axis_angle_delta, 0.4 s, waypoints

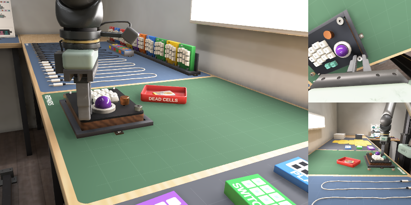R 170 -342 43, 0 0 -100, -95 32 0, 15. Base. Camera -315 -247 235, 84 -42 -34, -43 -90 3

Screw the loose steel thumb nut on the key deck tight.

position: 0.0 0.0 0.0; rotation: 0.00 0.00 -1.00 55.3; gripper: 0.0
base: 0.0 0.0 0.0
